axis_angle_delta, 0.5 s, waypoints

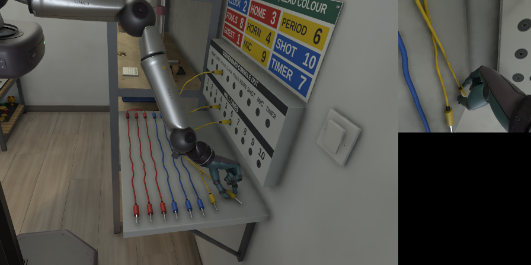R 687 -211 13, 30 -57 -77, 88 47 0, 13, tips 15 27 124, 15 67 125, 6 43 74, -9 41 66, -21 39 60. Base. Camera 350 -807 607, 28 81 -51, 96 -25 13

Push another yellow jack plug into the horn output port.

position: 0.0 0.0 -0.2; rotation: -0.04 0.96 -0.27 0.1; gripper: 0.0; thumb: 0.2 1.8 -0.4; index: 0.2 -1.6 -0.4; middle: 0.0 0.0 -0.6; ring: -0.1 0.0 -0.5; little: 0.1 0.0 -0.5
base: 0.0 0.0 0.0
